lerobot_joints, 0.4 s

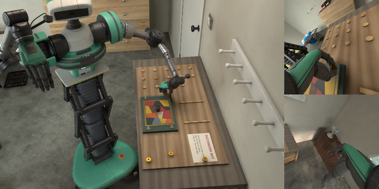R joints 121 43 -66 65 -103 106 -161, 508 -305 691, 0 0 -100, 100 0 0, 96, tips 15 -12 123, 21 106 124, 4 106 125, -13 107 122, -28 104 102. L joints 21 65 -44 86 78 -107 -162, 267 436 60, -5 0 -100, 100 6 -5, 18, tips 17 -30 124, 23 -62 126, 8 -63 125, -10 -42 56, -22 -42 51. Torso joints 440. Base. Camera 1401 -437 1319, -64 39 -66, 54 84 -4
{"right_j1.pos": 120.5, "right_j2.pos": 42.5, "right_j3.pos": -65.8, "right_j4.pos": 64.8, "right_j5.pos": -103.3, "right_j6.pos": 105.7, "right_j7.pos": -160.6, "right_grip.pos": 100, "right_thumb_x.pos": 14.9, "right_thumb_y.pos": -12.1, "right_thumb_z.pos": 123.1, "right_index_x.pos": 21.1, "right_index_y.pos": 105.7, "right_index_z.pos": 124.2, "right_middle_x.pos": 3.9, "right_middle_y.pos": 106.3, "right_middle_z.pos": 125.3, "right_ring_x.pos": -12.5, "right_ring_y.pos": 106.7, "right_ring_z.pos": 121.6, "right_little_x.pos": -28.1, "right_little_y.pos": 104.4, "right_little_z.pos": 102.2, "left_j1.pos": 20.7, "left_j2.pos": 64.6, "left_j3.pos": -43.8, "left_j4.pos": 86.0, "left_j5.pos": 77.8, "left_j6.pos": -107.0, "left_j7.pos": -162.4, "left_grip.pos": 18, "left_thumb_x.pos": 16.8, "left_thumb_y.pos": -29.7, "left_thumb_z.pos": 124.3, "left_index_x.pos": 22.7, "left_index_y.pos": -61.8, "left_index_z.pos": 125.5, "left_middle_x.pos": 8.1, "left_middle_y.pos": -63.0, "left_middle_z.pos": 125.0, "left_ring_x.pos": -10.3, "left_ring_y.pos": -42.0, "left_ring_z.pos": 56.2, "left_little_x.pos": -21.8, "left_little_y.pos": -41.9, "left_little_z.pos": 50.9, "t1.pos": 440.4, "forward.pos": 0.0, "left.pos": 0.0, "turn_left.pos": 0.0}

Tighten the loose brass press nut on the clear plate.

{"right_j1.pos": 120.5, "right_j2.pos": 42.6, "right_j3.pos": -65.7, "right_j4.pos": 65.0, "right_j5.pos": -103.3, "right_j6.pos": 105.8, "right_j7.pos": -160.6, "right_grip.pos": 100, "right_thumb_x.pos": 14.9, "right_thumb_y.pos": -12.0, "right_thumb_z.pos": 123.1, "right_index_x.pos": 21.1, "right_index_y.pos": 105.6, "right_index_z.pos": 124.3, "right_middle_x.pos": 3.9, "right_middle_y.pos": 106.3, "right_middle_z.pos": 125.3, "right_ring_x.pos": -12.6, "right_ring_y.pos": 106.7, "right_ring_z.pos": 121.6, "right_little_x.pos": -28.2, "right_little_y.pos": 104.3, "right_little_z.pos": 102.2, "left_j1.pos": 21.2, "left_j2.pos": 64.9, "left_j3.pos": -45.2, "left_j4.pos": 88.2, "left_j5.pos": 75.0, "left_j6.pos": -107.6, "left_j7.pos": -165.7, "left_grip.pos": 3, "left_thumb_x.pos": 15.7, "left_thumb_y.pos": -57.6, "left_thumb_z.pos": 113.3, "left_index_x.pos": 21.5, "left_index_y.pos": -48.6, "left_index_z.pos": 120.5, "left_middle_x.pos": 6.2, "left_middle_y.pos": -49.0, "left_middle_z.pos": 119.0, "left_ring_x.pos": -10.3, "left_ring_y.pos": -43.0, "left_ring_z.pos": 55.2, "left_little_x.pos": -21.1, "left_little_y.pos": -41.2, "left_little_z.pos": 51.6, "t1.pos": 440.4, "forward.pos": -0.2, "left.pos": 0.1, "turn_left.pos": 0.0}
